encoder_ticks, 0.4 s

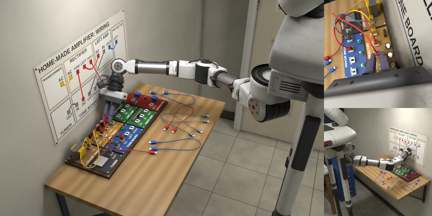R joints 43 78 -82 66 110 -79 -71, 869 15 72, 0 60 -80, 100 -1 0, 13. Torso joints 679. Base. Camera 150 935 959, 36 -72 -59, -90 -43 -3
2540,2936,1109,2793,3305,1150,1238,13,679,0,0,2048

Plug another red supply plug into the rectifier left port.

2538,2927,1103,2787,3301,1157,1229,0,678,0,0,2048
